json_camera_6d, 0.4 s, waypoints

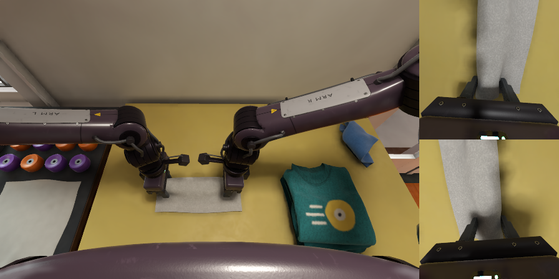R 54 147 645, -11 59 80, 0 -81 59, 52. L -138 149 644, 10 59 80, 0 81 -59, 51. Base. Head 0 56. Camera 1416, 0 -55 -83
{"right": {"position": [0.054, 0.147, 0.645], "rotation": [-0.994, -0.067, -0.085, 0.004, -0.808, 0.590], "gripper": 0.052}, "left": {"position": [-0.138, 0.149, 0.644], "rotation": [0.995, -0.056, -0.081, -0.002, 0.807, -0.590], "gripper": 0.051}, "base": [0.000, 0.000, 0.000], "head": [0.000, 0.979]}

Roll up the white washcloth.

{"right": {"position": [0.054, 0.145, 0.643], "rotation": [-0.994, -0.057, -0.091, -0.005, -0.820, 0.572], "gripper": 0.032}, "left": {"position": [-0.139, 0.148, 0.641], "rotation": [0.995, -0.055, -0.084, -0.003, 0.821, -0.571], "gripper": 0.031}, "base": [0.000, 0.000, 0.000], "head": [0.000, 0.978]}
